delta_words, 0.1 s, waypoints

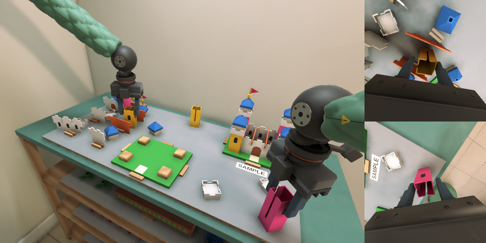R 229 336 265, 0 100 0, 23 0 -97, 53. L -196 361 676, 0 100 0, 100 0 -4, 53. Base. Camera 441, 2 51 86, 100 -5 0

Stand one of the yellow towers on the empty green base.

R away 1 ccw 1 L tipaway 0 close 19
